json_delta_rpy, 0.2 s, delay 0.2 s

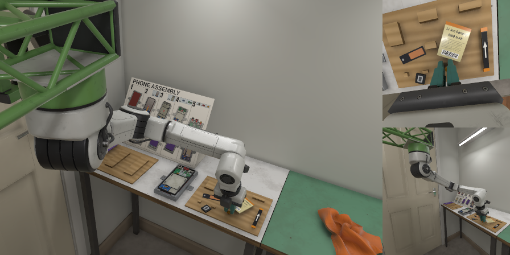R 713 -294 830, 31 -7 -95, -20 -98 0, 11. Base. Camera -99 -337 1597, 84 21 -50, 27 -96 6

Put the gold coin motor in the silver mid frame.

{"arm": {"position": {"x": 10.6, "y": 10.4, "z": 20.7}, "grip": 0.10}}
